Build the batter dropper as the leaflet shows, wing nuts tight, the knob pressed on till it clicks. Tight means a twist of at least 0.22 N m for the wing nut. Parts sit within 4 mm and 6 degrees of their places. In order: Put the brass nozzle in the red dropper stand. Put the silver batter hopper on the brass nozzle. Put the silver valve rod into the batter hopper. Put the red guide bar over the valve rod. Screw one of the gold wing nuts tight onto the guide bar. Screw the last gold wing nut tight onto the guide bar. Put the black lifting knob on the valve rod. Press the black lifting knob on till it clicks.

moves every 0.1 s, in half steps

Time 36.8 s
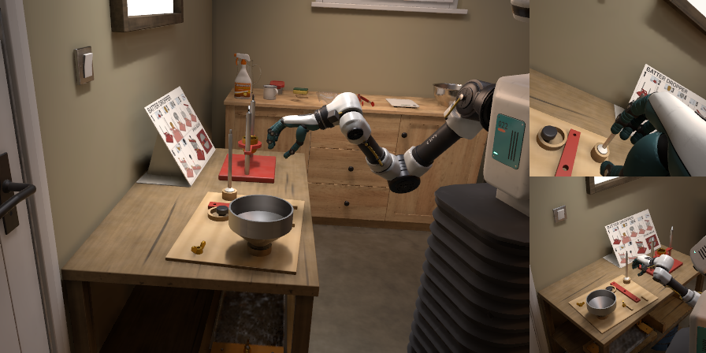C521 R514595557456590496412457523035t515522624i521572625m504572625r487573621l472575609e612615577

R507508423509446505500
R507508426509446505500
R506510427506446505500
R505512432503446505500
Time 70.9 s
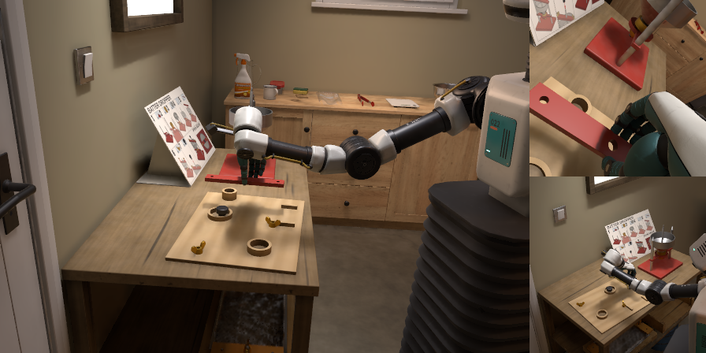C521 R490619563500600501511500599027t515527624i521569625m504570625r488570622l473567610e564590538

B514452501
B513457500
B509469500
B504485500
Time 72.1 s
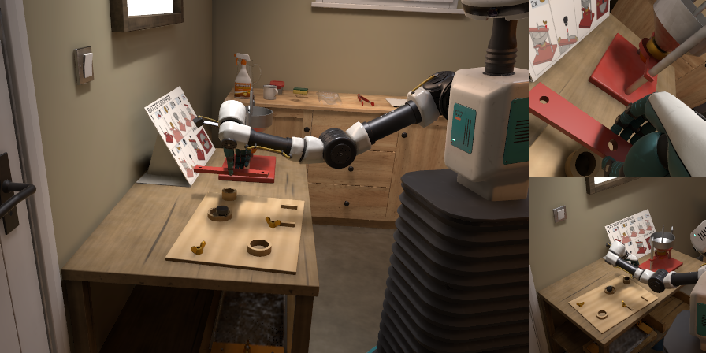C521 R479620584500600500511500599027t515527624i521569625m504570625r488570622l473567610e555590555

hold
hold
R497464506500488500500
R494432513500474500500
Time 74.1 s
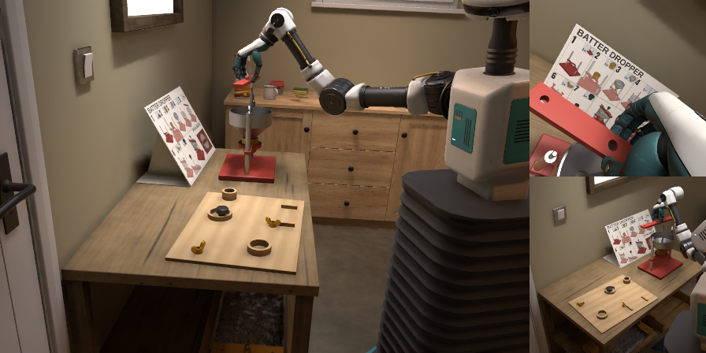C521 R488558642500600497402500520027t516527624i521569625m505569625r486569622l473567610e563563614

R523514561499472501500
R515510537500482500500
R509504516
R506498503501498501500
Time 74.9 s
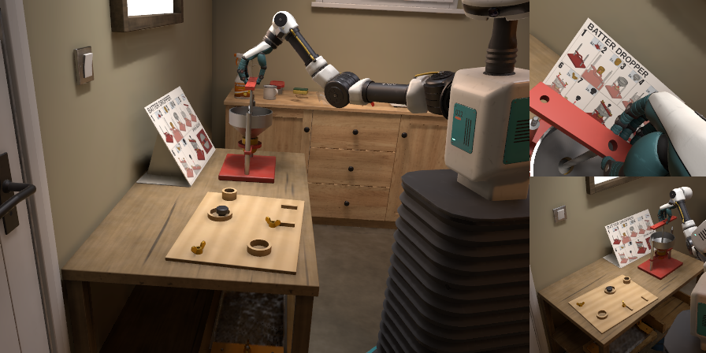C521 R492561655500600497400500501027t516527624i521569625m505569625r486569622l473567610e567559619

R504496496
R505500494
R505502494503500500500
R504500496
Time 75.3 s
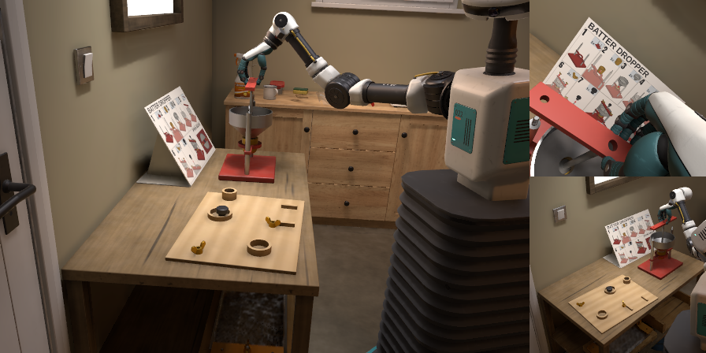C521 R492562655500600497400500501027t516527624i521569625m505569625r486569622l473567610e568560619

R504502496
R504504496500502500500
R505506497
R504508498
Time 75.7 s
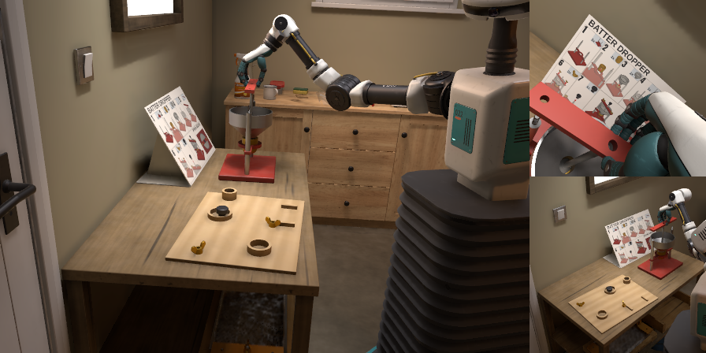C521 R492564654500600498400500502027t516527624i521569625m505569625r486569622l473567610e569562620

R504506498
R504506498
R505506497
R504506496
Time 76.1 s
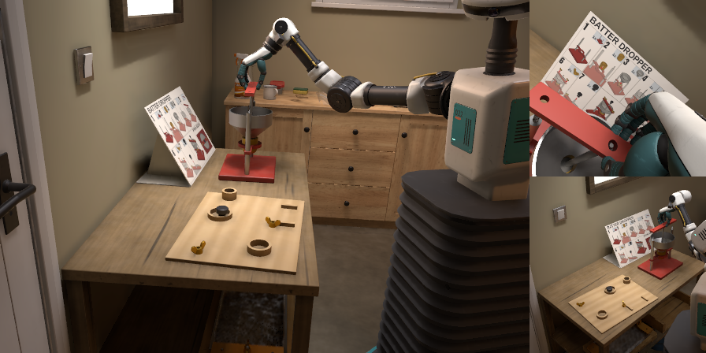C521 R492566654500600498400500502027t516527624i521569625m505569625r486569622l473567610e571563621

R503506497
R504506498
R504506498
R505506497t499517496i500490498r501498500
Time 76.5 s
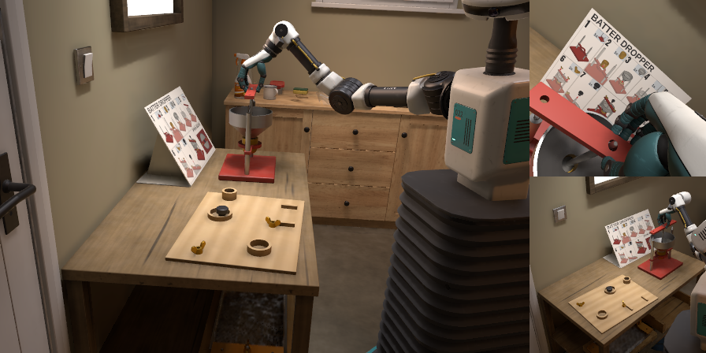C521 R492568654500600498400500502027t516527624i521569625m505569625r486569622l473567610e572565622

R505506497
R504508498
R504506498
R503506497
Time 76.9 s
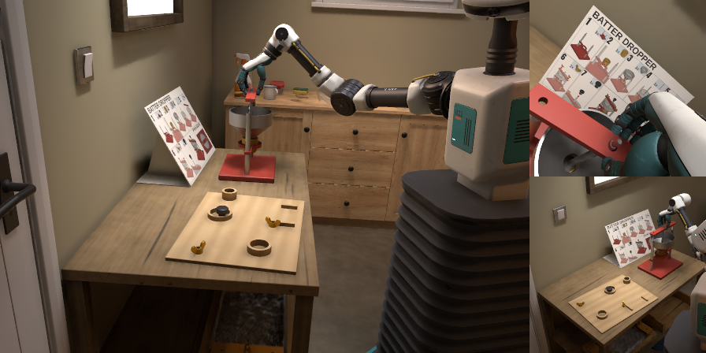C521 R492571654500600498400500502027t515527624i521569625m505570625r487570622l473567610e574566623

R505504497
hold
hold
R503494497
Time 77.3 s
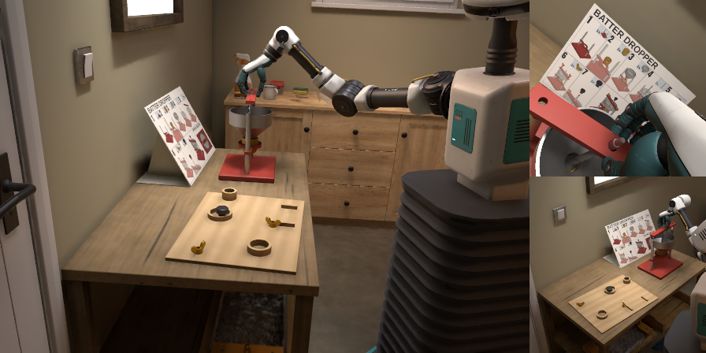C521 R492572654500600498400500502027t515527624i521569625m505570625r487570622l473567610e575567624

Rt501517494r500497499
hold
hold
hold
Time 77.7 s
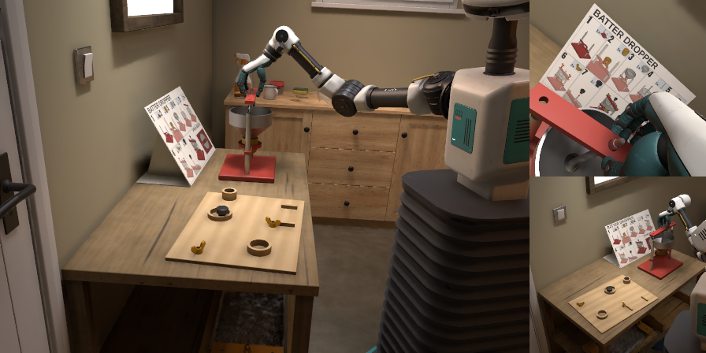C521 R492572654500600498400500502027t515527624i521569625m505570625r487569622l473567610e575567624

R505496497
hold
R505494497
hold
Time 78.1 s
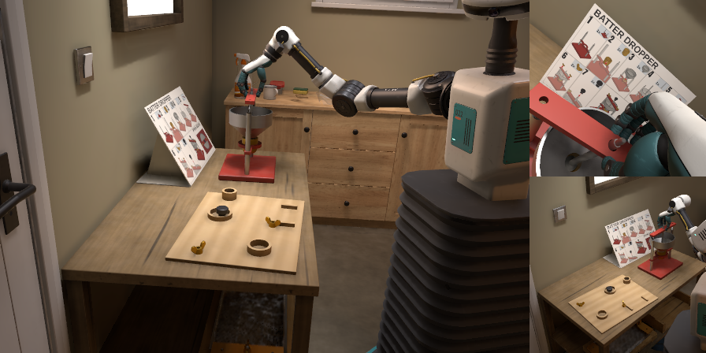C521 R492572654500600498400500502027t515527624i521569625m505570625r487569622l473567610e575567624

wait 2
R504496498
R503500500500502503500
R503504500
R504506498
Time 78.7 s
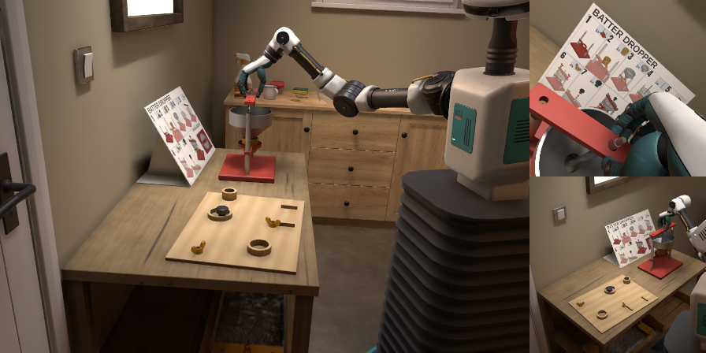C521 R492573655499600498400499503027t515527624i521569625m505570625r487569622l473567610e577568625

R504506496
R503506497
R504504498
R504506498
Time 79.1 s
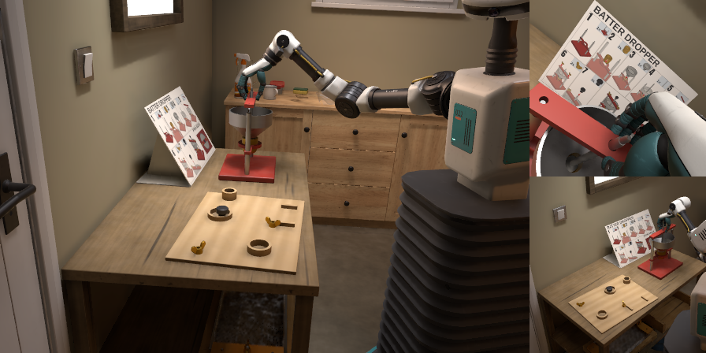C521 R492575654499600498400499503027t515527624i521569625m505570625r487569622l473567610e578568626

R504506498
R504506498
R504504498
R505506497
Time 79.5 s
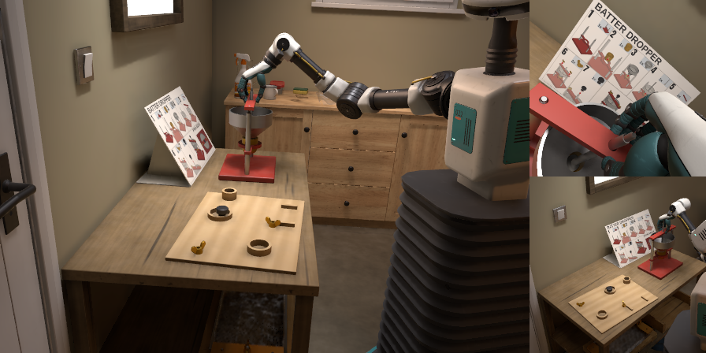C521 R492578655499600498400499503027t515527624i521569625m505570625r487569622l473567610e580569627

R505506497
R503506497
R503504497
R503506497
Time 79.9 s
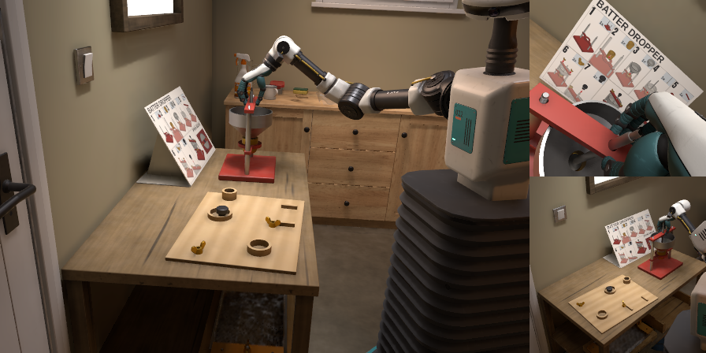C521 R492580654499600498400499503027t515527624i521569625m505570625r487569622l473567610e581570628

R504504498
R504506498
R504508498
R504496498
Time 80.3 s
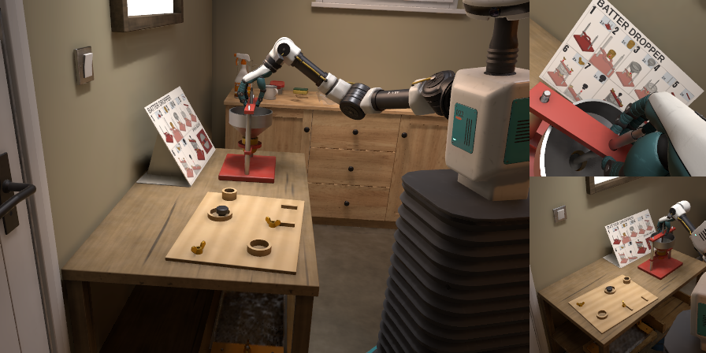C521 R492581654499600498400499503027t515527623i521569625m505569625r487569622l473567610e582570629

hold
R501496499
hold
hold
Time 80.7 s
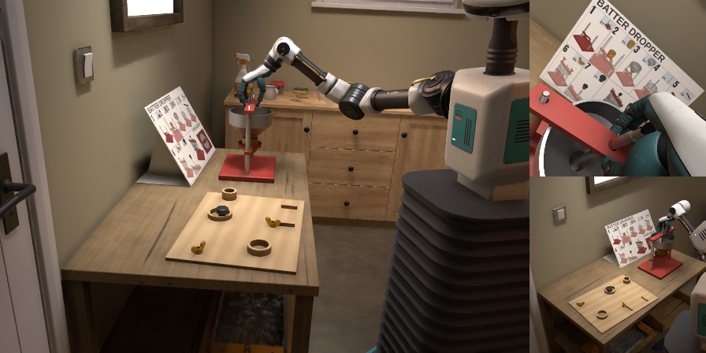C521 R492581654499600498400499503027t515527623i521569625m505569625r487569622l473567610e581570628

hold
Rt501512497i500492498r500498500
Rt500504499i500497499m500499499r500499500
Rt500499500i500501500m500501500r500501500l500501500
R504498498t500497500i500503500m500503500r500503500l500504500
Ri500503500m500503500r500504500
hold
R503492497t500494500i500506500m500505500r500507500l500510500
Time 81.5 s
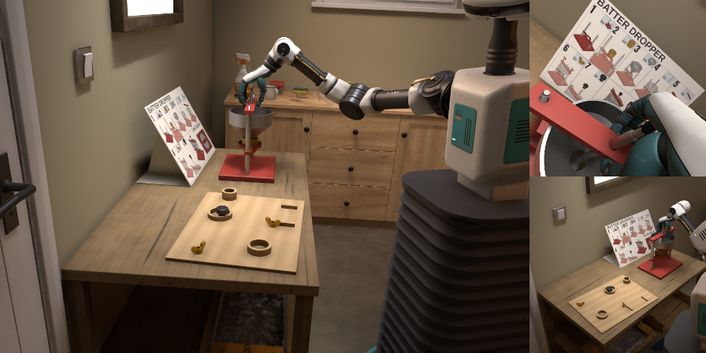C521 R492581655499600498400499503034t515524623i521573625m505573625r487573622l473571610e582570628

R503484497t500490500i500508500m500507500r500508500l500511500
R504472496t500491501i500506500l500510499
R505456497l500504499
R504442498
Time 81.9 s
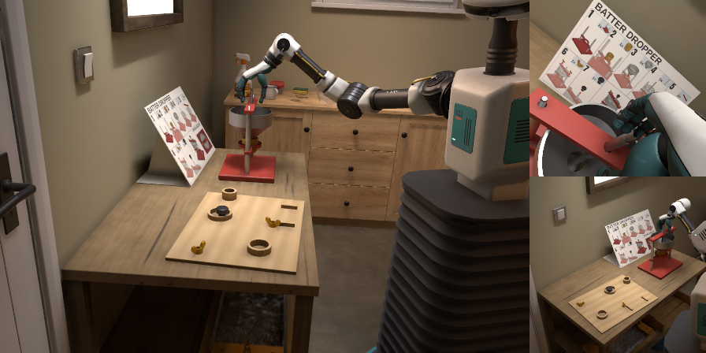C521 R492577654499600498400499503051t515514624i521580625m505580625r487581622l473583609e579569627

R503438497t500499500
R503442497
R504452498
R504466498
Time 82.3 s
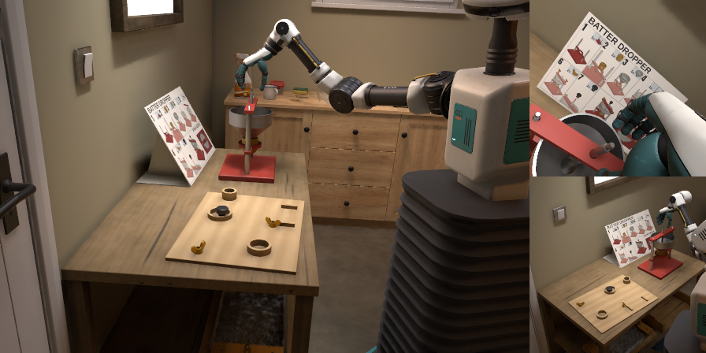C521 R492565654499600498400499503051t515514624i521580625m505580625r487581622l473583609e571563622

R504482498
hold
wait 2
Rt500499500i500502500
Rt500494501i499508501m500490497r501494498l500498500
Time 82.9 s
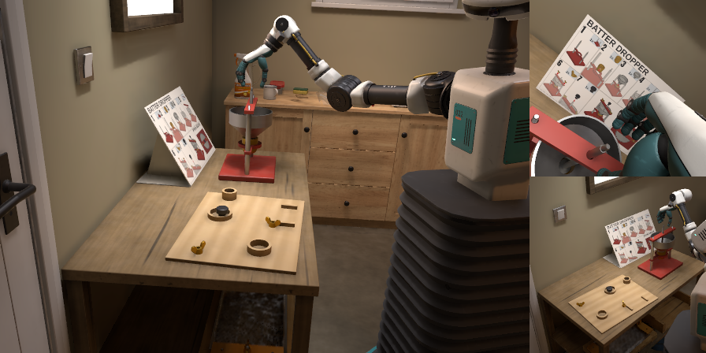C521 R492564655499600498400499503051t515513624i521580625m505580625r487581622l473583609e570562621

Rt500485501i497517501m500472479r501476488l502484499
Rt500479500i495521499m501466460r502464468l505465486
Rt500481498i495516497m502477457r502468455l506459461
Rm501492476r502485459l503475457
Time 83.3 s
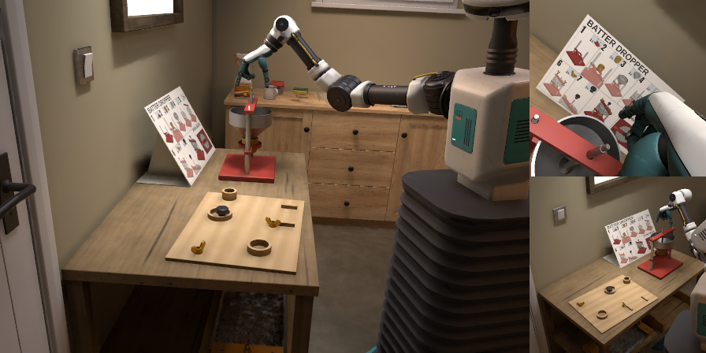C521 R492564655499600498400499503066t515492624i516603625m506544586r489543590l478545592e570562621

Rm500498492l501493468
Rm500500496
hold
Rr500500499
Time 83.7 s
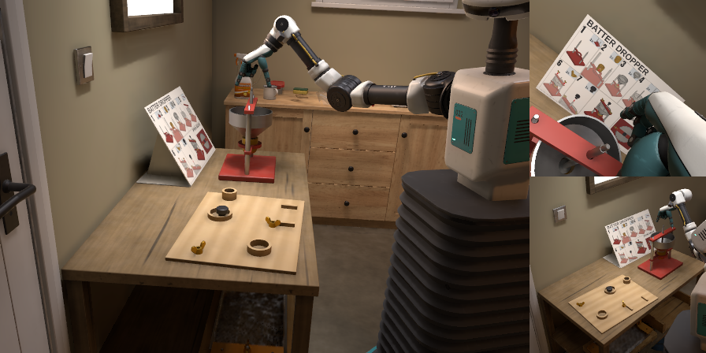C521 R492564655499600498400499503070t515488623i515602625m506543575r490540567l479538560e570562621

Rl500501499
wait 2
B499500504
B497499513
B494497525
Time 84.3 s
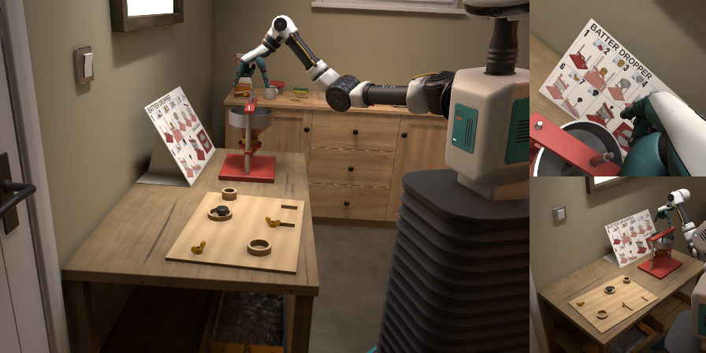C521 R489564651499600498400499500070t515488623i515602625m506543575r490540566l478539559e569562620

B491496536
R504496498 B489495546
B487494555
B485494563
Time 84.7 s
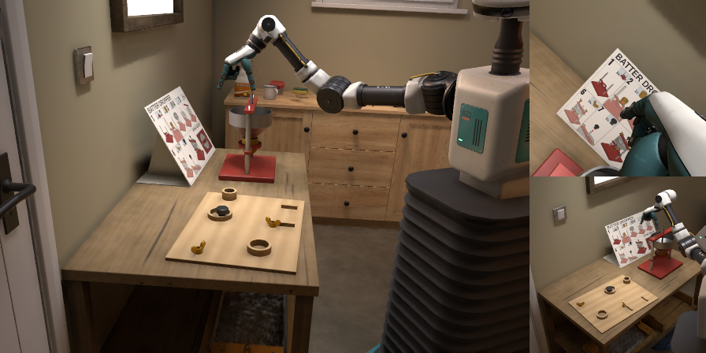C521 R476564630499600498401499486070t515488623i515602625m506543575r490540566l478539559e560562612

B483493570
B482492574
B482491577
B482491579
